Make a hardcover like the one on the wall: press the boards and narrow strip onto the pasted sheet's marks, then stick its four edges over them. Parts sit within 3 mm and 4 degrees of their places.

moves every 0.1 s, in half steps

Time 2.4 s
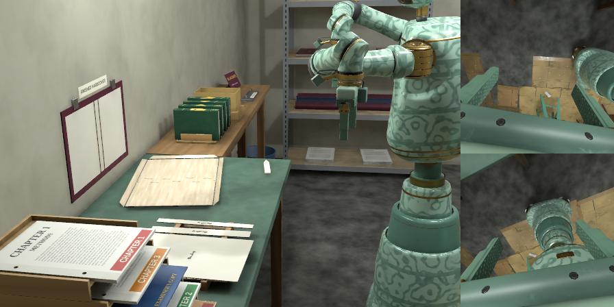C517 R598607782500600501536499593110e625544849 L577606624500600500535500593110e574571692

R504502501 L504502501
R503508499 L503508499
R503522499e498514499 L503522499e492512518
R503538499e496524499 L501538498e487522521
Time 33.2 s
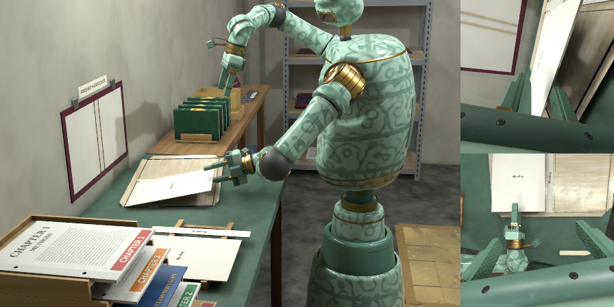C517 R492602739470595495483500598110e541544807 L476666715403524504524597500036e529633643

L502502501499500496500
L502506501499500491500
L500512500499500483500
L500516500500500475500
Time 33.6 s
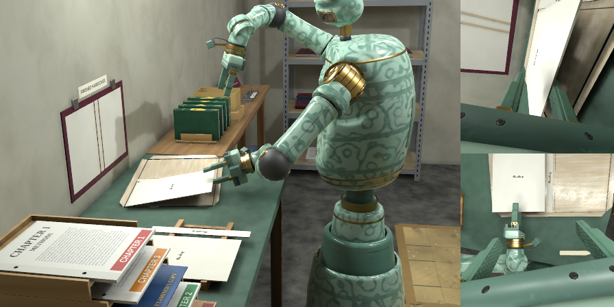C517 R492602739470595495483500598110e541544807 L476668715405532504532595499036e529633643

L500520500499500470500e488484498
L500522500498500468500
L501522498498500468500
L501520498498500468500
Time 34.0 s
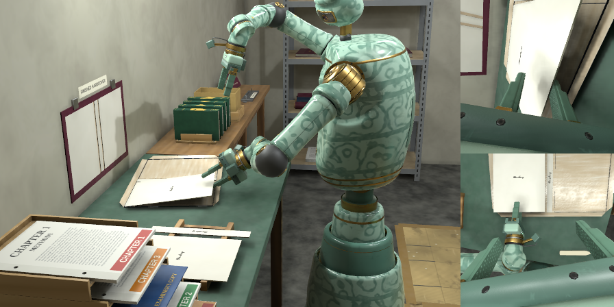C517 R492602739470595495483500598110e541543807 L476673715415553503553585498036e526630642

L502520501498500468500
L502518501499500470500
L502512501501500479500
L501506498500500487500
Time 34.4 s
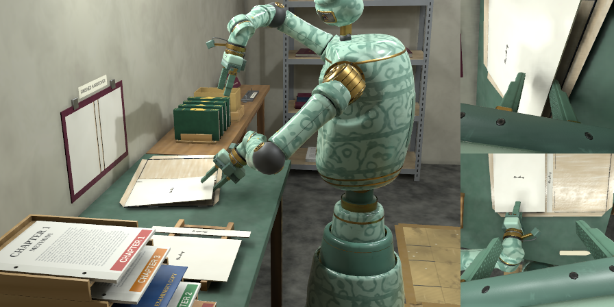C517 R492602739470595495483500598110e541543807 L477676715426567503567574498036e525628642

L506502500500500494500
L508498501
L513498500
L513496500
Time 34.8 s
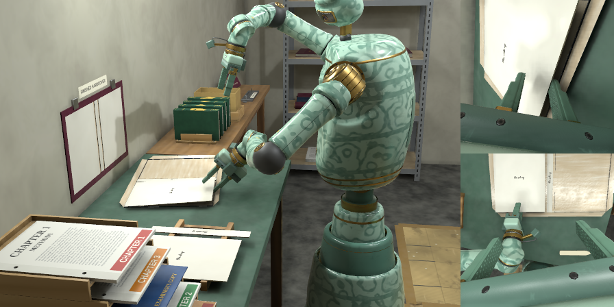C517 R492602739470595495483500598110e541543807 L478676715428569503569572498036e525628642

L515492499
L517488499
L517484499
L513482500e496494499
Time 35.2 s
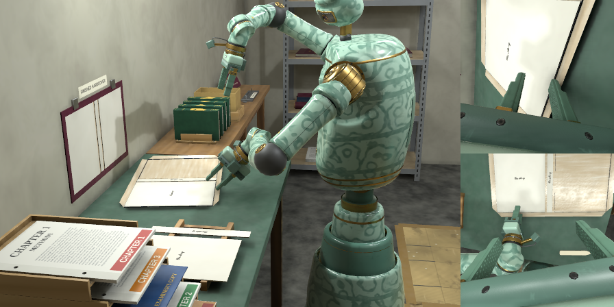C517 R492602739470595495483500598110e541543807 L481674715428569503569572498036e526628641

L508486501
hold
hold
hold
L487490500499500497496
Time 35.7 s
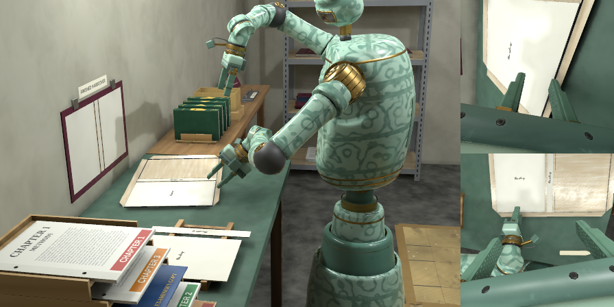C517 R492602739470595495483500598110e541543807 L482672715428569503569572498036e525627641

L470482501499500497485
L442492502499500496500
L422510501499500496489
L409520501500500494500
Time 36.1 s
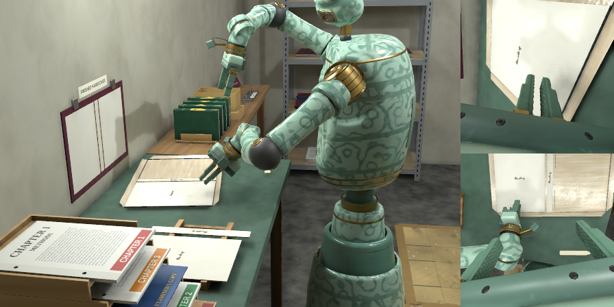C517 R493602739470595495483500598110e542543807 L474671715429571502571571497011e522624643

L408522503502500494490
L413520503502500494500
L423520502500502494500e478484528
L449520500e484490522
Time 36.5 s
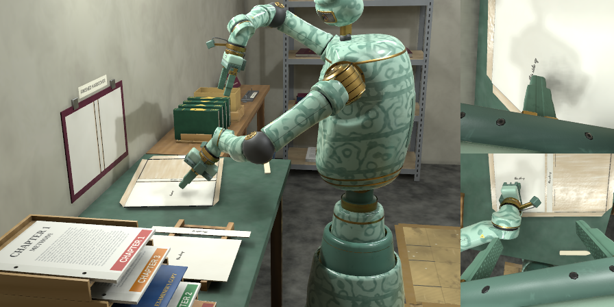C517 R492602739470595495483500598110e542543807 L453676716433574502574567497000e517621649

L477522501e495500515
L494522500
L500516500
L502510501
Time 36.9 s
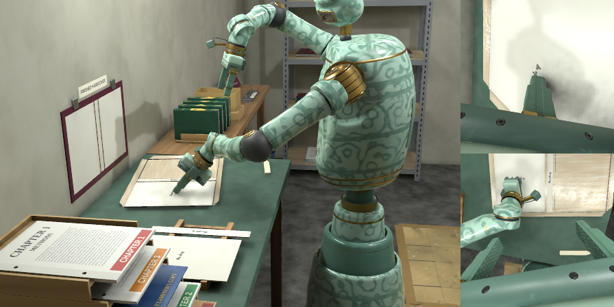C517 R493602739470595495483500598110e542543807 L450680716433574503574567497000e517621651

hold
hold
L504484495
L509464486500498500510
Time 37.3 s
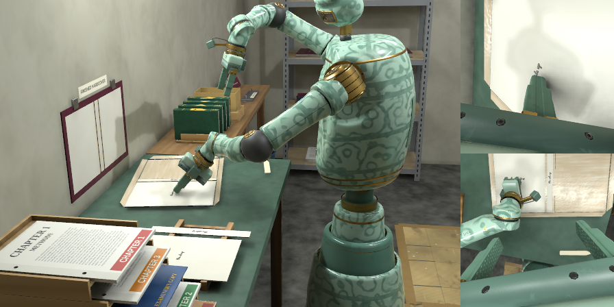C517 R492602739470595495483500598110e541544807 L450680715433574503574567497000e517621651

L519456456498498506508
L535464427495498509504
L544472405494498513500
L547474398494498513513
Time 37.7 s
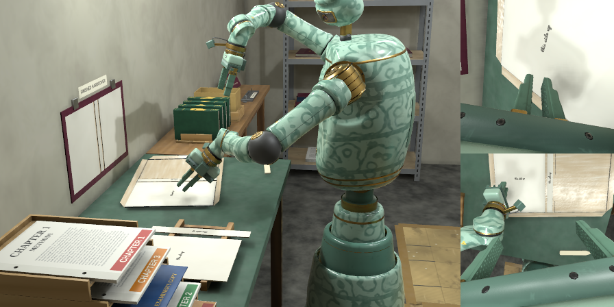C517 R492602739470595495483500598110e542543807 L457671700428569500569572496021e521618637

L548474394494496513500e549470409
L548472394493496515507e552464414
L550474394491496514500
L550476394492496512507
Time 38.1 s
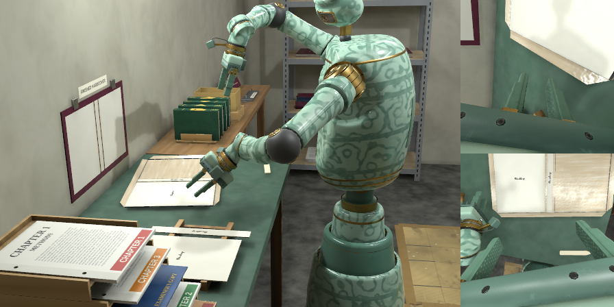C517 R492602739470595495483500598110e541544807 L467665678422562494562578493035e533612618

L550474394494496513500
L550474394494498513508
L547476396494498513500
L547478396496500513508
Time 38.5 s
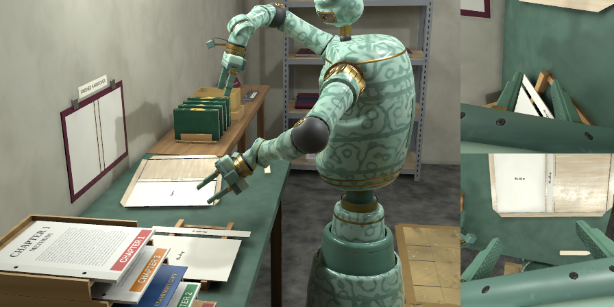C517 R492602739470595495483500598110e542544807 L477660656417554491555583491051e548600604

L545482395497502514500
L544486394500504513509
L541490396504506514500
L541494396506510513509
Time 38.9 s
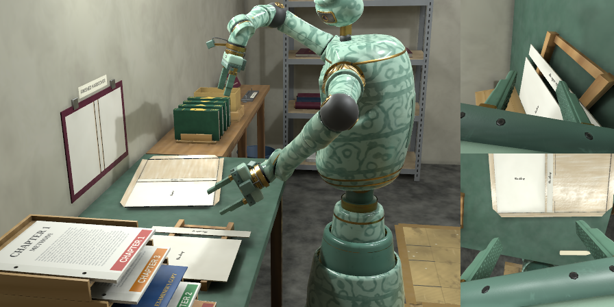C517 R492602739470595495483500598110e542544807 L486658634411546494546588491069e564584597

L541496396506512513500
L541498396506514513509e552452496
L539498395506514513500
L539498395507514511509
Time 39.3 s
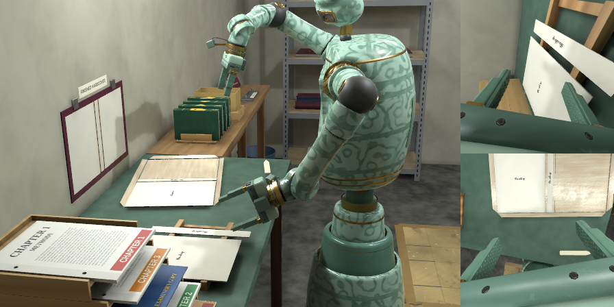C517 R493602739470595495483500598110e542543807 L494658612408538505538592491087e575573596

L540498398509514511500
L540498399509514511509
L539498401509512511500
L537498409509512511503
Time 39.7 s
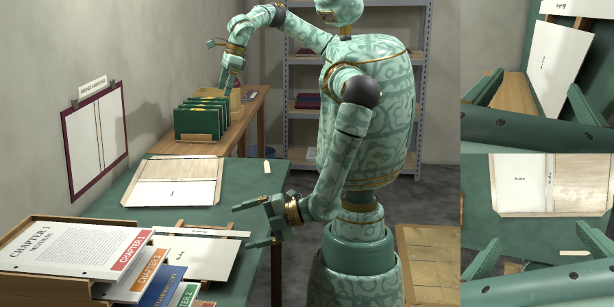C517 R492602739470595495483500598110e542543807 L502657593406531514530595493096e577573595

L528498434506510508500
L518498458504506506500
L509498480
hold
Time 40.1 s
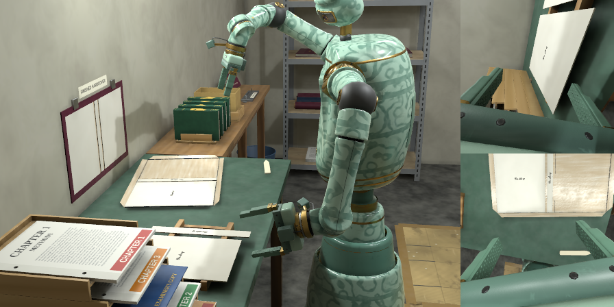C517 R492602739470595495483500598110e541543807 L506657583406526520526596495099e575577595

L500500500
hold
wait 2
L492514506500498506500
L484530510501498511500
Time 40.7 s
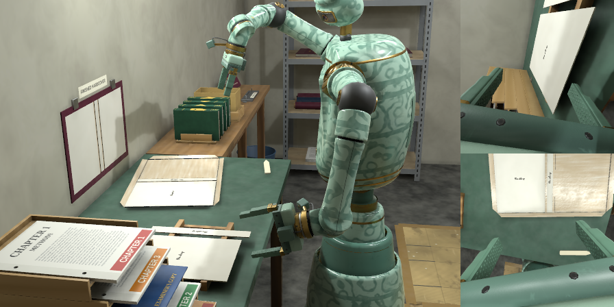C517 R493602739470595495483500598110e541543807 L506658583405525520525597495099e574578595

L477536513503498511500
L477532511503498511500
L475522511
L472514508501498504500
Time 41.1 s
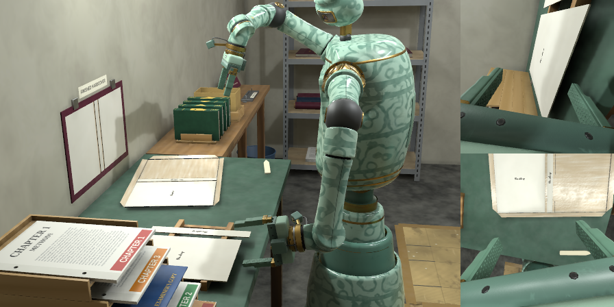C517 R492602739470595495483500598110e541543807 L501665585403518519517598497099e567588596

L468506506
L468502506
L468500506
L470498507
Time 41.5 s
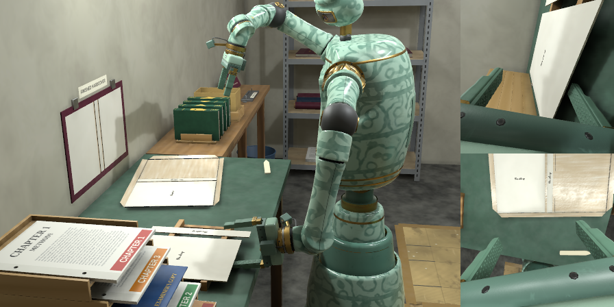C517 R492602739470595495483500598110e541543807 L495666586403517518516599497099e564590597

hold
L496498501
hold
L500500500500500500460
L500500500500500500460
L502500501500500500460
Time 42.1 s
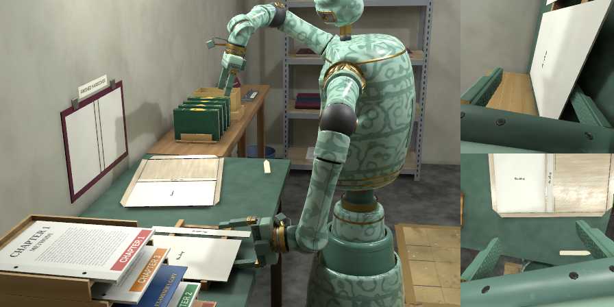C517 R492602739470595495483500598110e541543807 L492666587403517518516599497099e564590597

L502498501
hold
L500498500500500500460
L500498500500500500460
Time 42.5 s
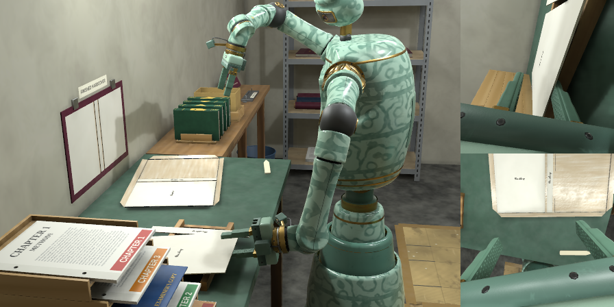C517 R492602739470595495483500598110e541543807 L492666587403517518517599497026e564590597

L500498500500500500460
hold
hold
hold
hold
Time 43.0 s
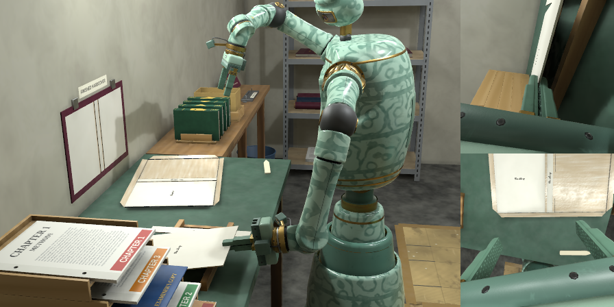C517 R492602739470595495483500598110e541543807 L492666587403517518517599497001e564590597

L502478507
L499458515
L496450537
L490456562
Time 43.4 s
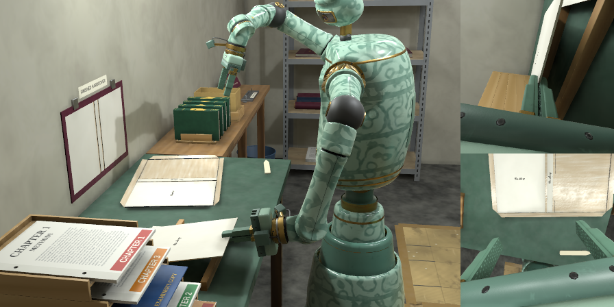C517 R492602739470595495483500598110e541543807 L491660590403518518517598497001e569584596

L484472587501498503500
L480488603501496503500
L480496611501494503500
L480496611499494502500
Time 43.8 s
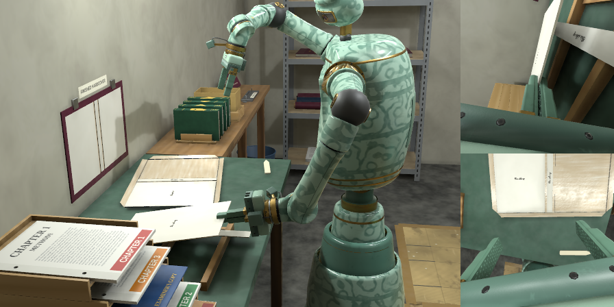C517 R492602739470595495483500598110e541543807 L487657610403517514517599498001e570581595

L480496611499496502500
L480498609499496502500
L480496611501496503500
L480496611501498503500
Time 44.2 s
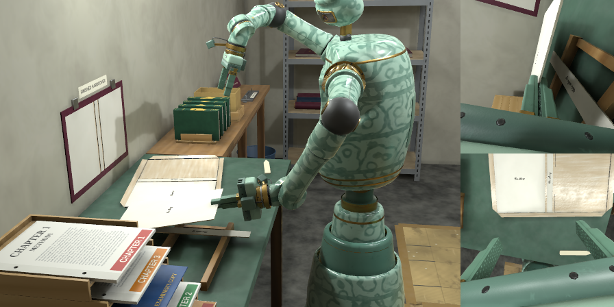C517 R492602739470595495483500598110e542543807 L484656630402517511517599498001e564587597

L479496609501498503500
L479496609501496503500
L480496611499494502500e427554537
L482496612499496502500
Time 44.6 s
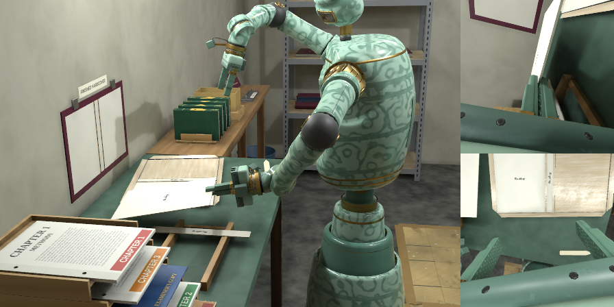C517 R492602739470595495483499598110e542543807 L479656656402516506516599499001e551598602

L482498612499498502500
L487502609502498501500
L491500611502498501500
L494502612500498500500e443564578
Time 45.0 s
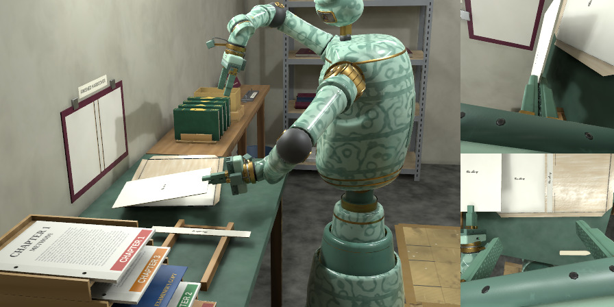C517 R492602739470595495483499598110e542543807 L476656676401516504516599500001e537611615

L496504613499500497500e447560584
L500506614e456558587
L503508613501502496500e465558592
L505508611501500496500e472554596
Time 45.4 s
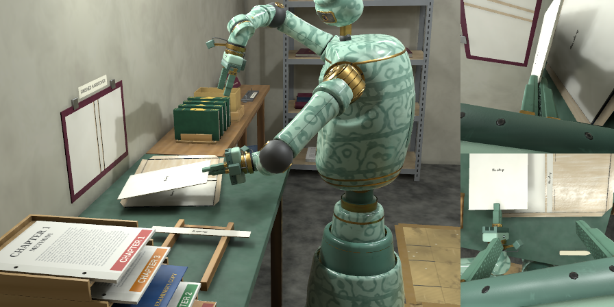C517 R492602739470595495483499598110e542544807 L475658703402518503518598499001e528624633

L503508613e477548600
L503506613501502498500e482542604
L505508613499502496500e489536604
L503508611e493528605
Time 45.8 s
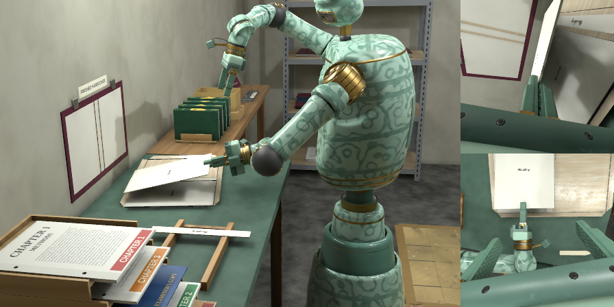C517 R492602739470595495483500598110e542544807 L475659723402521503521598499001e524633654

L499506599501502498500e496518596
L492508580501502498500e495508578
L482510549e492498550
L477510520e490490524
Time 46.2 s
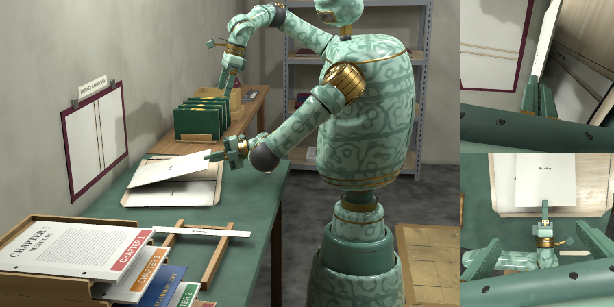C517 R492602739470595495483500598110e541544807 L473662743403523503523597499001e523636671

L482506503
hold
hold
hold
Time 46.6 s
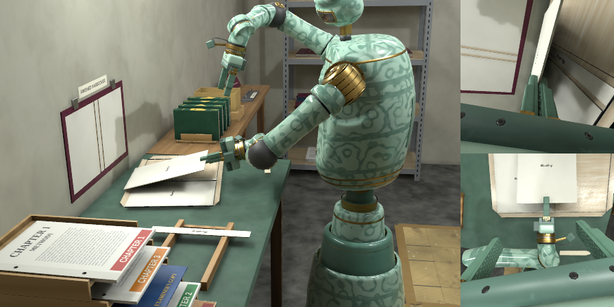C517 R492602739470595495483500598110e542543807 L471663744403524504523597499001e522634671

L500498500 B500499500
L500498500500498500500 B499493500
B498482500
B497470500
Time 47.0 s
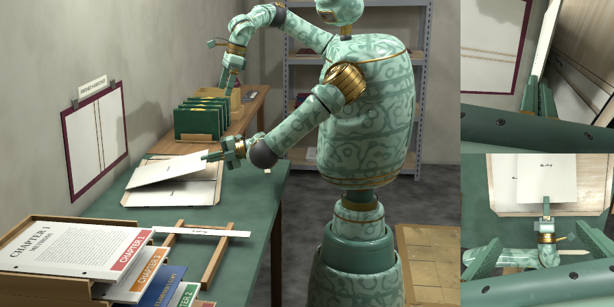C517 R494602743470595495483499598110e543543810 L472663748403524503524597500001e523634675

B496460500
B496453500
L502498501 B495449500
B495450500
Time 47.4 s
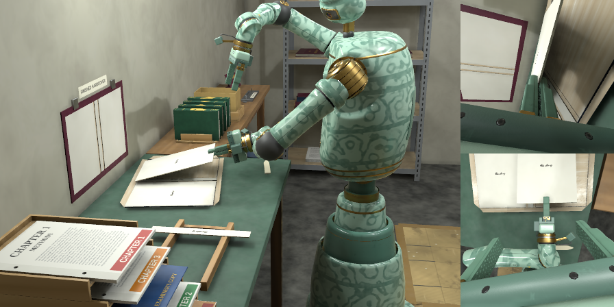C517 R500602763470595495483500598110e548543828 L478663767403524503524597499001e529635692

B496456499
B497465499
B498476500
hold
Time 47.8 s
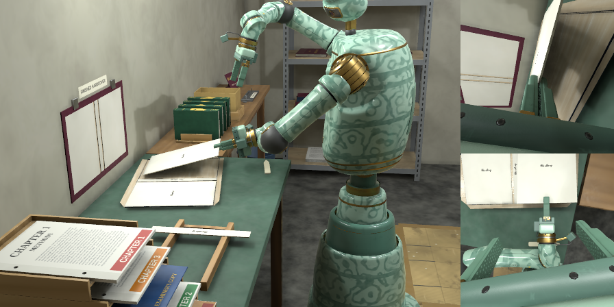C517 R504602776470595495483500598110e553543842 L483663780403524503524597499001e533635707

hold
hold
hold
hold
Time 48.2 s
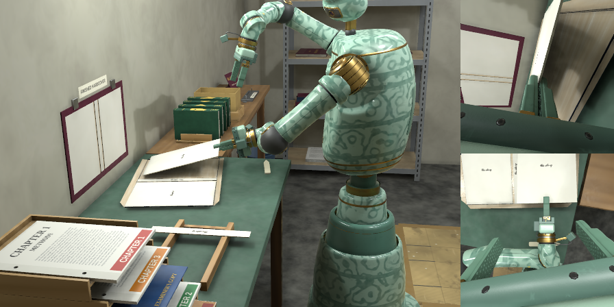C517 R504602775470595495483500598110e553543843 L482663780403524503524597499001e533635707

hold
hold
hold
hold
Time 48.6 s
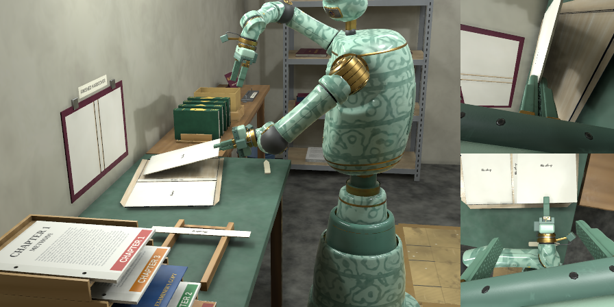C517 R504602775470595495483500599110e553543843 L482663780403524503524597499001e534635707

hold
L494504500
L485508501
L482510503
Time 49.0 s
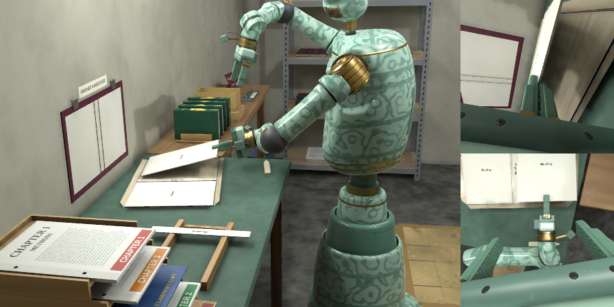C517 R504602775470595495483500599110e553543843 L480664780403524503524597499001e533634708

L489510503
L494508500
L498506499
L500504500
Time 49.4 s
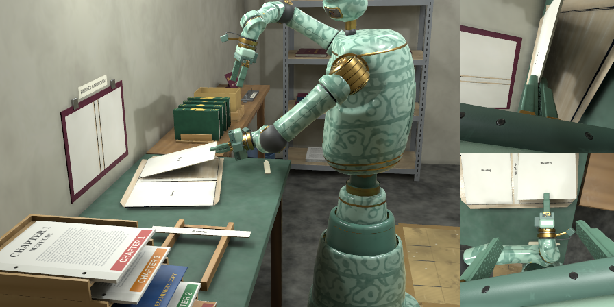C517 R504602775470595495483500599110e553543843 L479666780403524503524597499001e533634709

L500502500500502500534
hold
L500498500500500500500
L502498501
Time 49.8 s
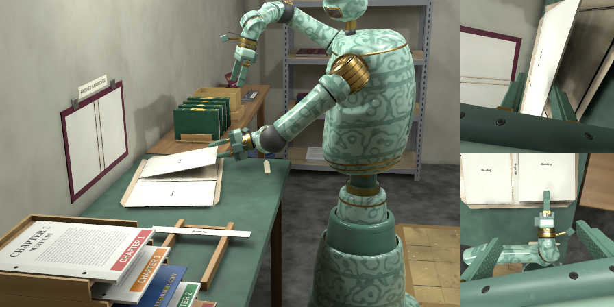C517 R504602775470595495483500599110e553543843 L478666780403524503524597499035e533634709

hold
L502502501499500496500
L500506500499500491500
L500510500499500483500
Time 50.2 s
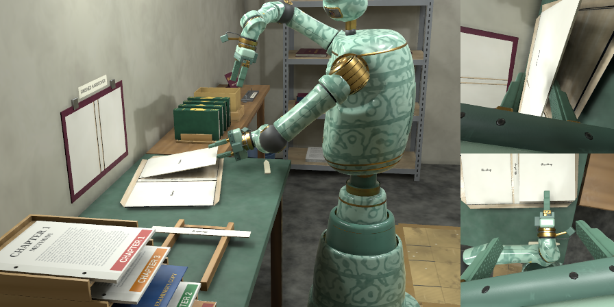C517 R504602775470595495483500599110e553543843 L479667780404528503528596499035e533634709

L500516500500500475500
L501520498499500470500
L501522498498500468500e489484496
L500520500498500468500
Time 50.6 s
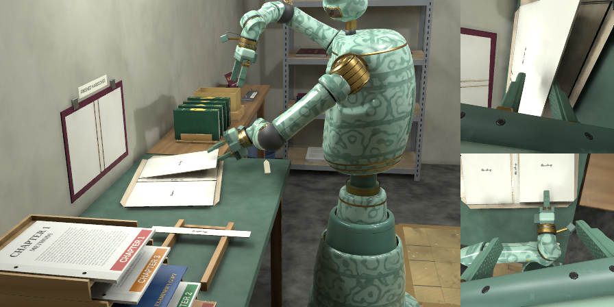C517 R504602775470595495483500599110e553543843 L479671780411546503546589498035e531632708

L500520500500500468500
L502520501500500468500
L502516501499500470500
L502512501499500478500
